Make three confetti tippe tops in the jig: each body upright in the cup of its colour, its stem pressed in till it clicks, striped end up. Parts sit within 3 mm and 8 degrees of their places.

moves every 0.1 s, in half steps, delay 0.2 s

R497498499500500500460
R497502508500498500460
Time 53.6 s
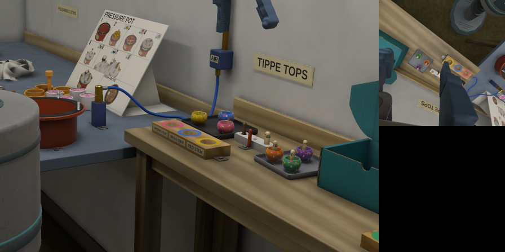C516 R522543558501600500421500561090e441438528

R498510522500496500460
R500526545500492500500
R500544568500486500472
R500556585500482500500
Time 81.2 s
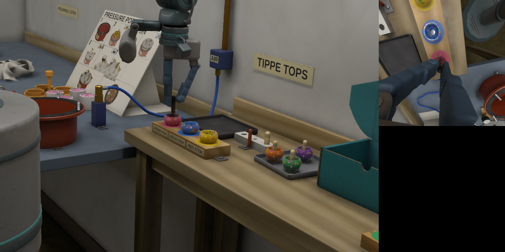C516 R496596615500600500400500494009e452461567

R497506499
R497516497
R497522497
R499518498
R500514500
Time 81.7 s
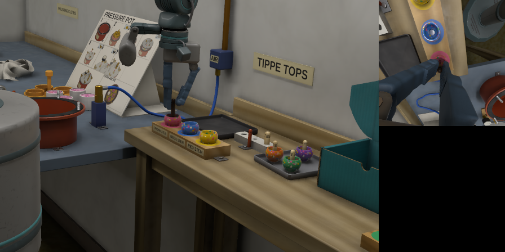C516 R496599614500600500400500494009e453462568

R499512498
hold
R497504497
hold
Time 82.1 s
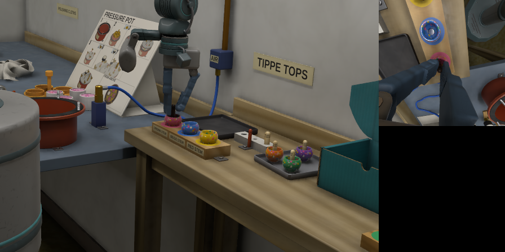C516 R496601615500600500400500494009e454464569

hold
R499498498
R499496498500500500511
hold
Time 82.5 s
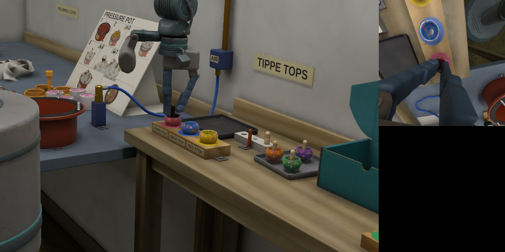C516 R496601615500600500400500494009e454464569

hold
hold
R497494499
R496482500
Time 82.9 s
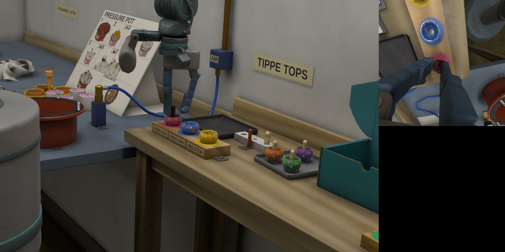C516 R496601614500600500400500494020e454464569

R496468500
R497462499
R504464499
R513482500
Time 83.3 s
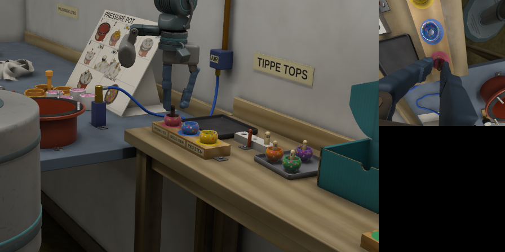C516 R496597615500600500400500494020e453462568

R519500499
R513514500
R504518499
R499518498
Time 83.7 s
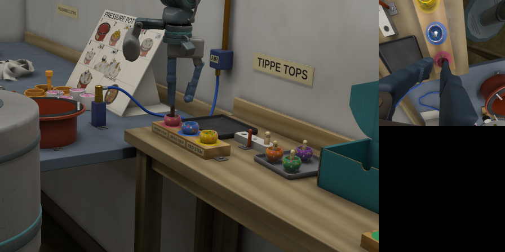C516 R499596615500600500400500494020e454461567

R497524497
R497526497
R496526495
R496528495
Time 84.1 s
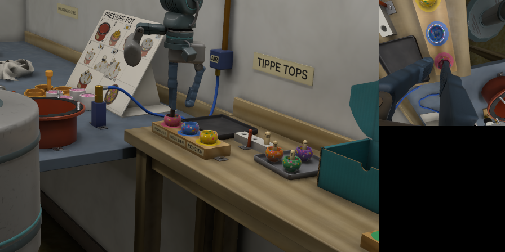C516 R499597615500600501400500494020e455463568

hold
hold
R495516498
R496504500
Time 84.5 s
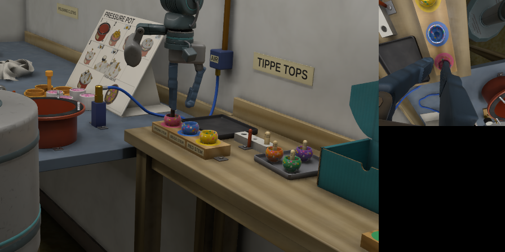C516 R499598614500600501400500494020e455463568

R492494501
R487486500
R482488496
R477498496
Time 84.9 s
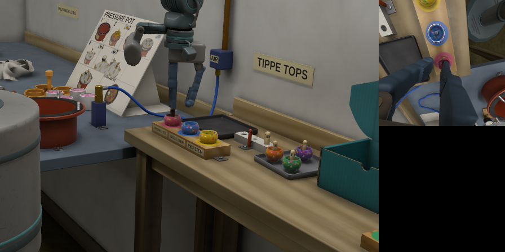C516 R498597615500600500400500494020e454462567

R482514496
R493526498
R502524499
R506516500
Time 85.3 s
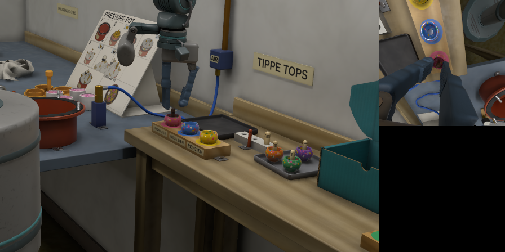C516 R495598615500600500400500494020e452461568

R504506499
hold
hold
R497498499500500500488
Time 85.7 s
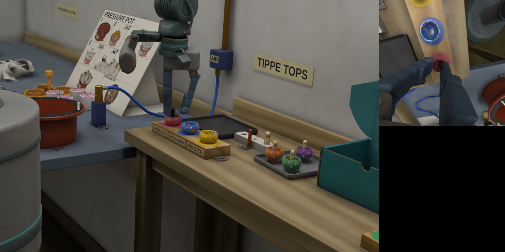C516 R496602615500600500400500494020e454464569

hold
hold
hold
hold
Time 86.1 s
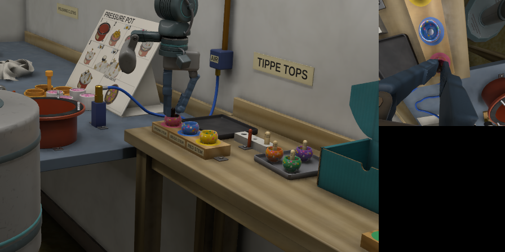C516 R496602615500600500400500494010e454464569

R499496498500500500497
hold
hold
R497498499
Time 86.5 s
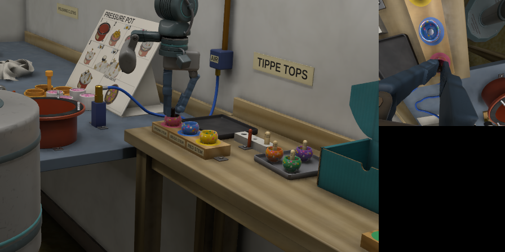C516 R496602615500600500400500494009e454464569

hold
hold
R497498499
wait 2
R497496499
R497492499
R497490499
R499492498
hold
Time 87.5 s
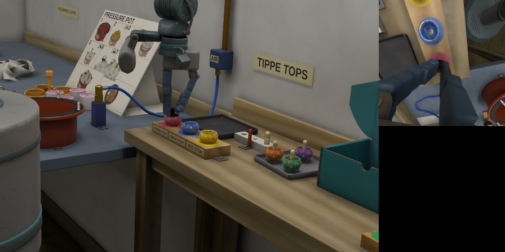C516 R496601615500600500400500494009e454463569

hold
hold
R497500499
R497502499
R497502499
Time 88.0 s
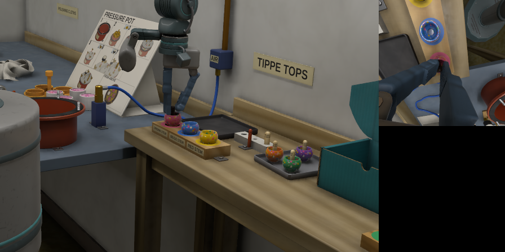C516 R496601615500600500400500494009e454463569

R500502500500500500511
hold
hold
R497498499
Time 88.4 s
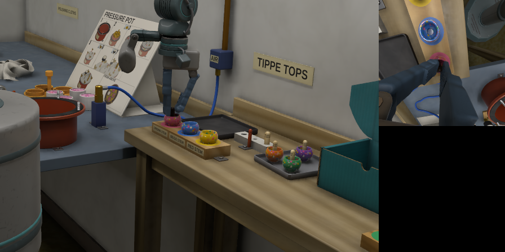C516 R496602615500600500400500494010e454464569

R497496499
R495484498
R495472498
R499464496
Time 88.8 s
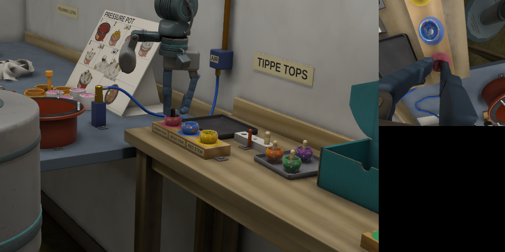C516 R496602615500600500400500494020e454463569

R510466492500498500500
R536472482500494500500
R562480470500490500500
R584488462500488500500
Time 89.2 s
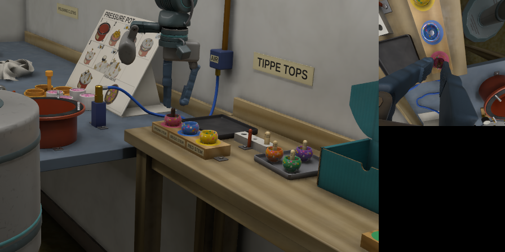C516 R497595614500600500400500493020e453460566

R594494456500488500500
R598498453500488500500
R598498453499486498500
R594502454499486498500
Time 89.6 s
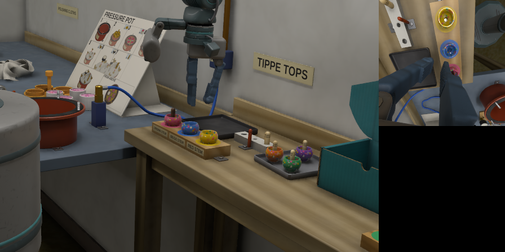C516 R512593607499600500401499486020e460463562

R587506459499488498500
R569518468501492497500
R547526478499494498500
R523528487499496498500
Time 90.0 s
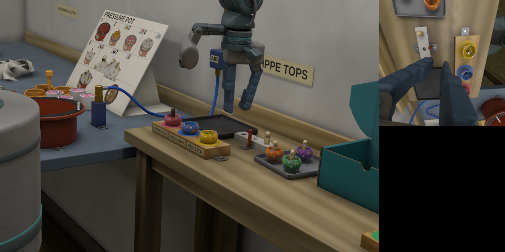C516 R533594598499600500403499476020e471469557

R509522495
R499512498
hold
R498498501
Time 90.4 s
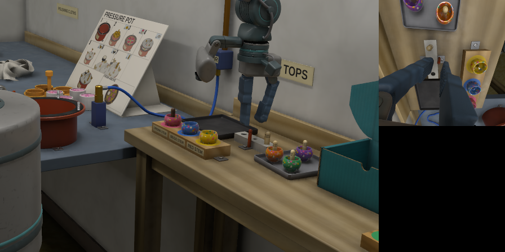C516 R540600594500600500404500473020e476475556

hold
hold
hold
R497506499
R497516499
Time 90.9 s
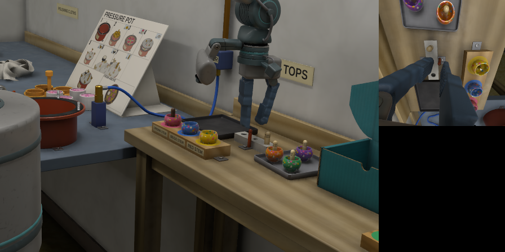C516 R540601594500600500404500473020e476476556

R499526498
R500528500
R500522500
R500514500
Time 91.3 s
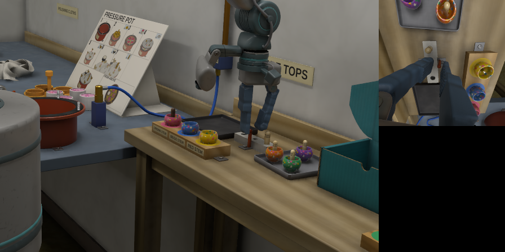C516 R540606594500600500404500473020e478479557

R500504500
hold
hold
R497498499500500500480
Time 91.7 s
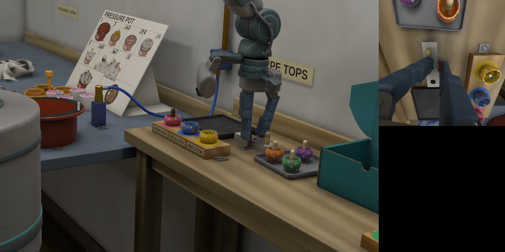C516 R541608594500600500404500473020e479480558

hold
hold
hold
hold
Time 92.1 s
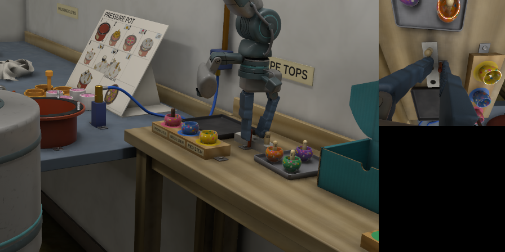C516 R541608594500600500404500473014e479481558

hold
R497492499
R497482499
R498472501
R498462501
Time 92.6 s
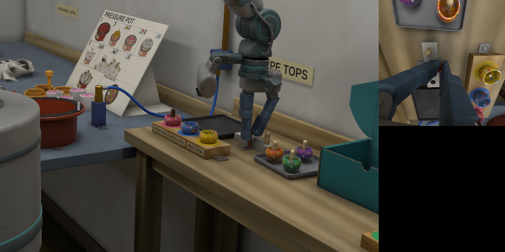C516 R541608594500600500404500473007e478480557

R494456500
R488452496
R477454490
R461462483
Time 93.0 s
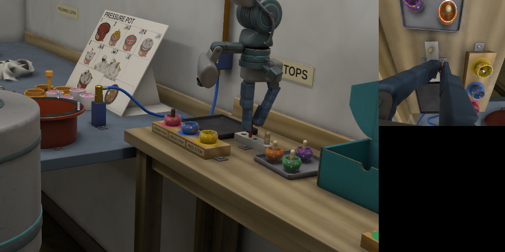C516 R540600594500600500404500473007e475474556

R441474473
R421486466
R418494463
R425500466
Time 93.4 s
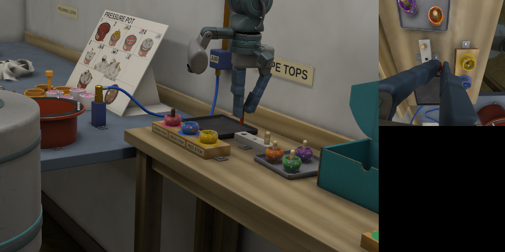C516 R533594591500600500404500473007e471467553

R444506476
R465510486
R483506494
R492502497
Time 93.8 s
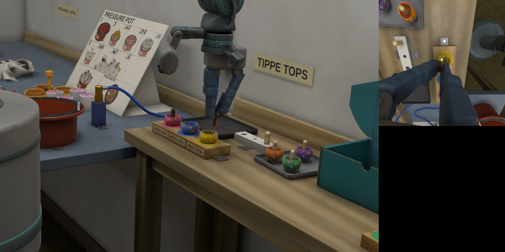C516 R518595584500600500404500473007e464459550

hold
hold
hold
hold
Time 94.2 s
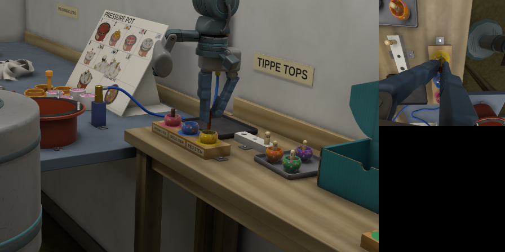C516 R517596583500600500404500473007e464459550

R497508499
R497518497
R497520497
R497516499
R497514499
R498514501
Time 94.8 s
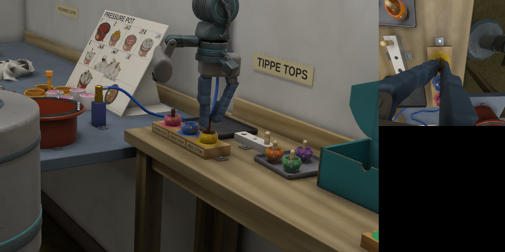C516 R517599583500600500404500473007e465461551

hold
hold
hold
hold
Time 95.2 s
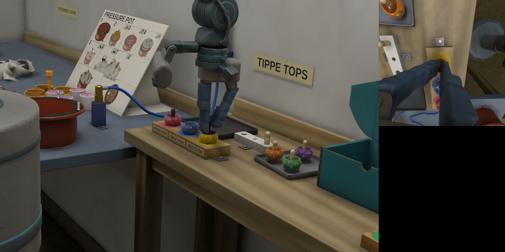C516 R517601583500600500404500473007e466462552

R497498499500500500512
hold
hold
hold
R496494500
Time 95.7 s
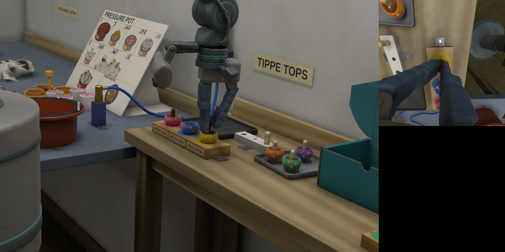C516 R517602583500600500404500473018e466462552

R496482500
R496468500
R497460499
R500462500
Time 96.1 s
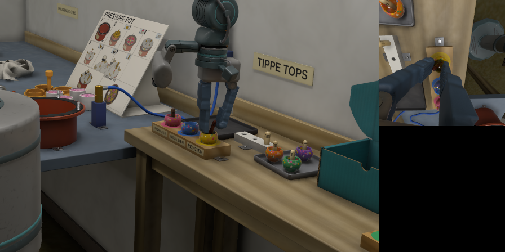C516 R517601583500600500404500473019e466461552

R510480503
R515500505
R510516503
R502518499
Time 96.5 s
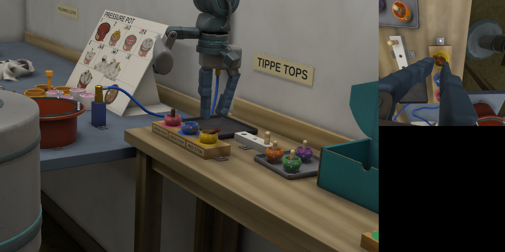C516 R518594583500600500404500473019e464459550

R495518498
R495518498
R496516500
R497514499
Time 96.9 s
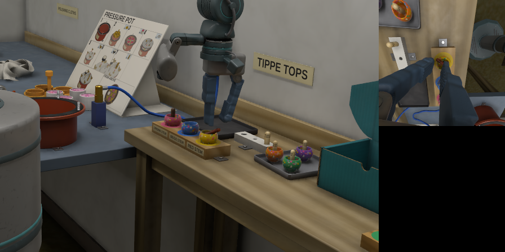C516 R519599583500600500404500473019e466462551

hold
hold
R496498500
hold
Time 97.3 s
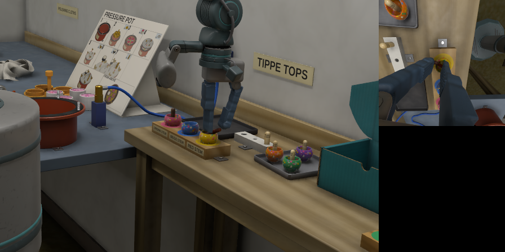C516 R519601583500600500404500473019e467463552

hold
R498484501
R500472500500502500500
R499470498499512498500
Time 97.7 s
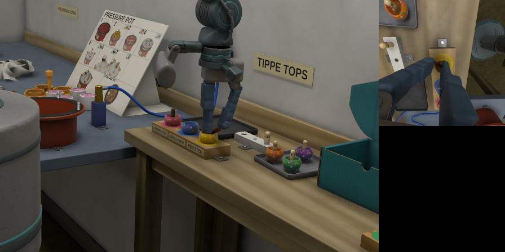C516 R519601583500600500404500473019e467462552

R499478498499524498517
R498486501500534500500
R500492500500538500500
R500494500500540500500
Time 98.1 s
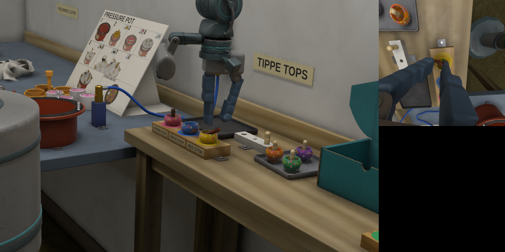C516 R519596583500600500401500485019e465460551

R499496498500540500500
R500496500500540500500
R499496498500540500500
R500496500500538500500
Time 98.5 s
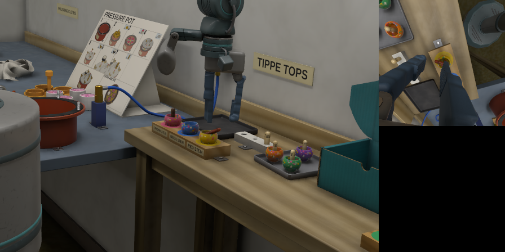C516 R519596583500600500401500510036e465460550

R499496498500538500500
R499498498500540500500
R500498500499540498500
R500498500499540498500
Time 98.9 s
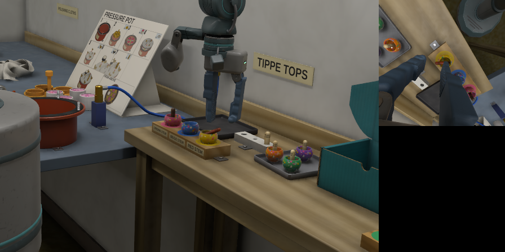C516 R520595583500600500409500541036e465460550

R500496500500538500500
R499496498500538500500
R500498500500540500500
R500498500500540500500
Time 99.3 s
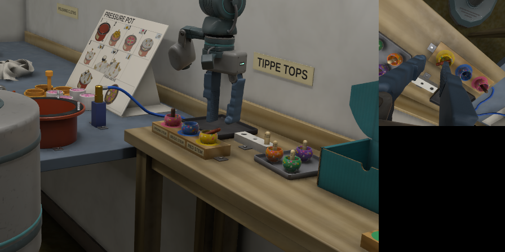C516 R521595583500600500425500566036e465460550

R500498500500540500500
R499498498499538498500
R499498498499538498500
R500496500500540500500
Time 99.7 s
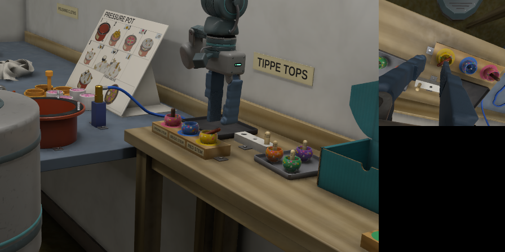C516 R521596583500600500444500583036e466461550

R500496500500540500500
R500498500500540500500
R499498498500540500500
R499498498500538500500
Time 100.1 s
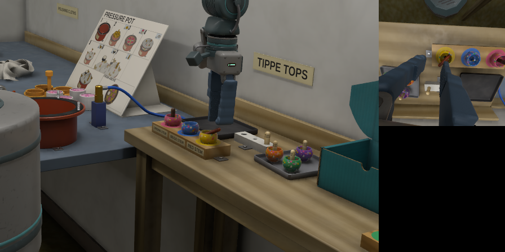C516 R522595583500600500470500595036e466461550

R499498498499536498500
R498498501499524498500
hold
hold
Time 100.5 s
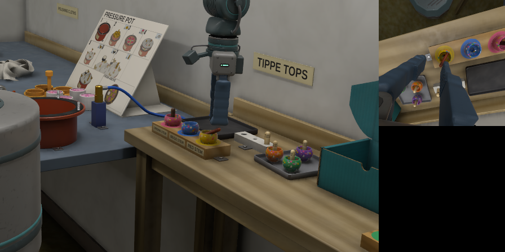C516 R522596583500600500501500600036e466461550

hold
R499498498500516500500
R499498498500532500500
R500498500500538500500
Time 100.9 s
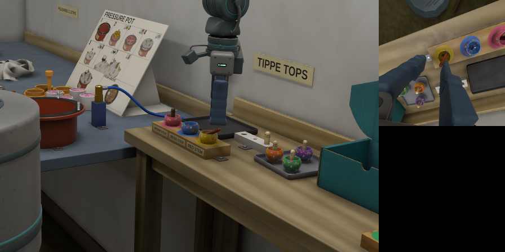C516 R522596583500600500503500600036e466461550

R500496500500540500500
R499496498500540500500
R499498498500540500500
R500498500499540498500
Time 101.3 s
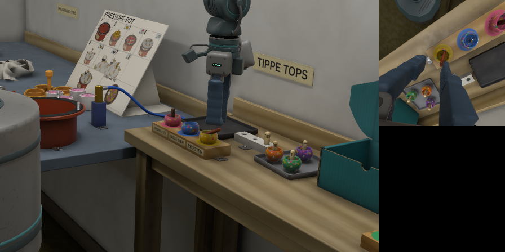C516 R523596583500600500531500595036e467461550

R500498500499540498500
R500496500500538500500
R499496498500538500500
R501498497500540500500
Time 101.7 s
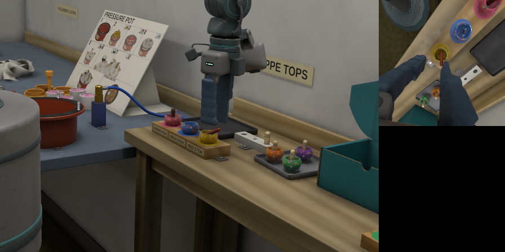C516 R523596583500600500557500582036e467461550

R500498500499540498500
R500498500499540498500
R500496500500538500500
R499496498500538500500
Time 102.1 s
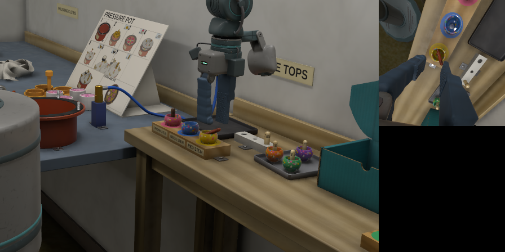C516 R524596583500600500578500562036e467462550

R499498498500540500500
R500498500500540500500
R500498500500540500500
R500498500498538501500
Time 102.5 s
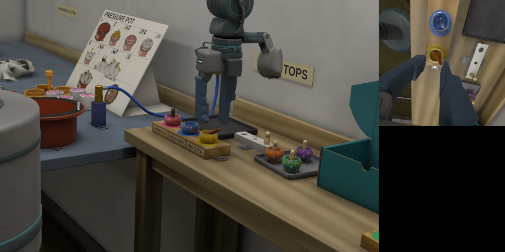C516 R524596583500600500593500537036e467462550

R499498498497538499500
R499496498499540498500
R499496498500540500500
R500498500500534500500
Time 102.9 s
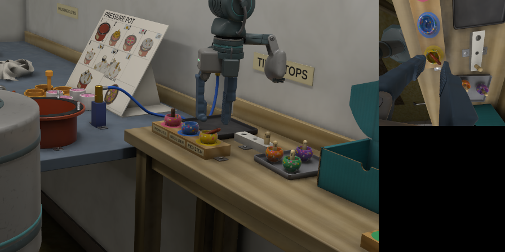C516 R525596583500600500600500509036e468462550

R500498500500526500500
R497498499500514500500
hold
hold
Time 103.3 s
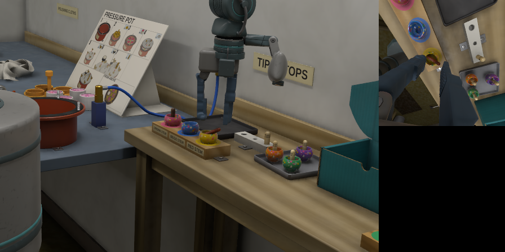C516 R525596582499600500599501486036e468462550

hold
hold
R497508499499510498500
R497518499499518498500
R497522499500514500500
